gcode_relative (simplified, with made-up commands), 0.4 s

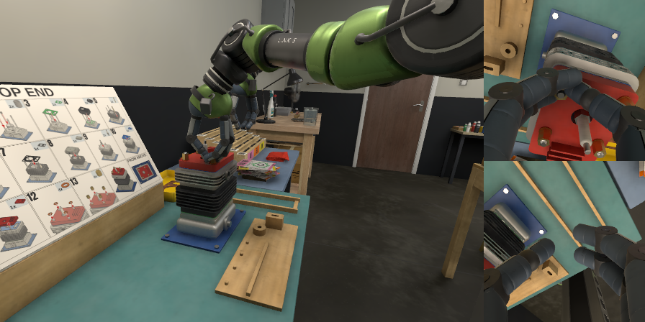R 538 -264 248, 0 0 -100, -44 -90 0, 16, tips 0 -17 145, 12 16 147, -12 16 147. L 511 -11 207, 0 0 -100, 96 28 0, 0, tips 0 8 143, 12 6 140, -12 -12 146. Base. Camera 252 468 354, 35 -90 -27, -93 -37 4

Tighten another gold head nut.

T1 G91 G1 X0.0 Y0.0 Z0.0 A0.0 B0.0 C0.0 S15.9
T2 G91 G1 X1.5 Y-0.3 Z0.0 A-0.2 B-0.1 C-14.1 S0.0
